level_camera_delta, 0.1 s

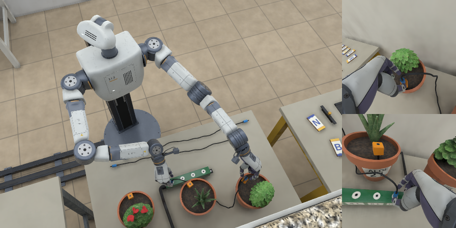R -16 1455 422, 35 94 -1, -3 0 -100, 15, tips 15 25 124, 15 69 126, 7 43 73, -10 40 65, -21 39 59. L 342 1317 399, -12 94 -32, -93 0 37, 16, tips 16 -25 124, 15 -69 126, 6 -43 74, -10 -40 66, -21 -39 59. Base. Camera 1540, -1 87 49, 100 1 0

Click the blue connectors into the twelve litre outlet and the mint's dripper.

R499499500499500501499t501500500i500500500m500501501r500500500l501500501 L500500500500500500500t500500500i500500500m499499501r500500500l500501500 B500500500
